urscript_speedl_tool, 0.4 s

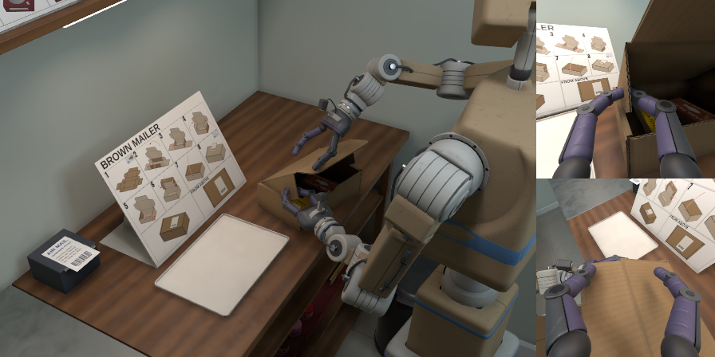R 98 861 1288, -66 60 -45, -45 16 88, 86, tips 0 -52 146, 0 50 146. L 59 951 1268, -52 -9 85, 85 0 53, 0, tips 0 5 144, 0 -8 144. Base. Camera 1058, 0 58 81, 100 0 0

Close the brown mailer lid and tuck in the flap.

speedl(in_tool([-0.043, 0.016, 0.038, -0.21, -0.18, -0.27]), a=5) # right
rq_move(108) # right
set_thumb([0.000, 0.000, 0.000]) # right
set_index([0.000, 0.000, 0.000]) # right
speedl(in_tool([0.000, 0.000, 0.000, 0.00, 0.00, 0.00]), a=5) # left
rq_move(255) # left
set_thumb([0.000, 0.000, 0.000]) # left
set_index([0.000, 0.000, 0.000]) # left
set_base([0.000, 0.000, 0.000])
